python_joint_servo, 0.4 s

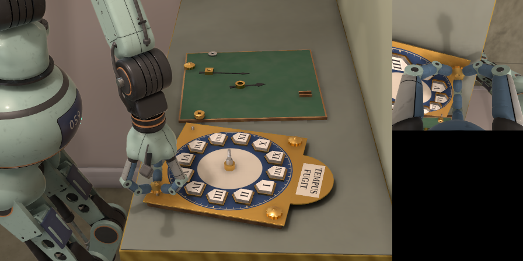R joints 39 32 110 9 33 156, 344 -298 33, 0 1 -100, -92 38 1, 22, tips 0 -20 132, 16 9 131, -16 9 132. Torso joints 287. Base. Camera 597 -1147 781, -16 80 -57, 99 16 -5
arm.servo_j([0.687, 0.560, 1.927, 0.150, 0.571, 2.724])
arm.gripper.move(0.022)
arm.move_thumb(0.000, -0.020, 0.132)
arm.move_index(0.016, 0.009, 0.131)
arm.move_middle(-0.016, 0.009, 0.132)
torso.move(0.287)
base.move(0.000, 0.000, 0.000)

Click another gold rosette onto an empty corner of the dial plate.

arm.servo_j([0.685, 0.567, 1.926, 0.150, 0.564, 2.726])
arm.gripper.move(0.007)
arm.move_thumb(0.000, -0.012, 0.127)
arm.move_index(0.006, 0.002, 0.124)
arm.move_middle(-0.005, 0.002, 0.125)
